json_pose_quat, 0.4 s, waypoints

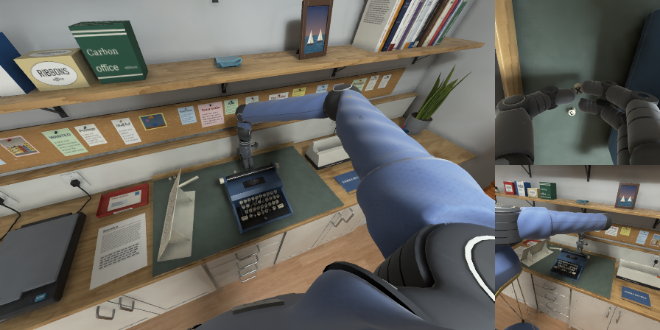R 866 -282 63, 0 0 -100, -100 -5 0, 6, tips 0 -15 158, 15 15 160, -15 12 159. Base. Head -20 45. Camera 135 -34 848, 66 -24 -71, -34 -94 0
{"arm": {"position": [0.866, -0.282, 0.063], "rotation": [0.000, 0.724, -0.690, -0.001], "gripper": 0.006, "thumb": [0.000, -0.015, 0.158], "index": [0.015, 0.015, 0.160], "middle": [-0.015, 0.012, 0.159]}, "base": [0.000, 0.000, 0.000], "head": [-0.348, 0.785]}

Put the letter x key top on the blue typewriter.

{"arm": {"position": [0.866, -0.252, 0.068], "gripper": 0.000, "thumb": [0.000, -0.012, 0.157], "index": [0.015, 0.012, 0.159], "middle": [-0.015, 0.011, 0.158]}, "head": [-0.347, 0.784]}
